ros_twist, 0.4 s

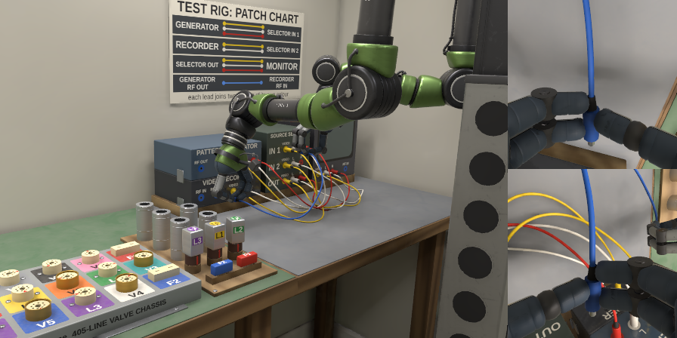R 378 19 173, 13 52 -85, 12 84 53, 4, tips 0 -11 126, 12 10 130, -12 11 130. L 434 223 69, 5 -17 -99, 2 99 -17, 4, tips 0 10 126, 12 -11 130, -12 -11 131. Base. Camera -388 1056 413, 66 -72 -21, -74 -68 3

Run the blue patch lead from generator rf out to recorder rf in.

right_twist: {linear: {x: -0.011, y: 0.090, z: 0.007}, angular: {x: 0.05, y: -0.05, z: 0.23}}
right_gripper: {position: 0.000}
right_thumb: {thumb_x: 0.000, thumb_y: 0.000, thumb_z: 0.000}
right_index: {index_x: 0.000, index_y: 0.000, index_z: 0.000}
right_middle: {middle_x: 0.000, middle_y: 0.000, middle_z: 0.000}
left_twist: {linear: {x: 0.122, y: 0.015, z: -0.035}, angular: {x: -0.03, y: -0.01, z: -0.22}}
left_gripper: {position: 0.000}
left_thumb: {thumb_x: 0.000, thumb_y: 0.000, thumb_z: 0.000}
left_index: {index_x: 0.000, index_y: 0.000, index_z: 0.000}
left_middle: {middle_x: 0.000, middle_y: 0.000, middle_z: 0.000}
cmd_vel: {linear: {x: 0.000, y: 0.000}, angular: {z: 0.000}}
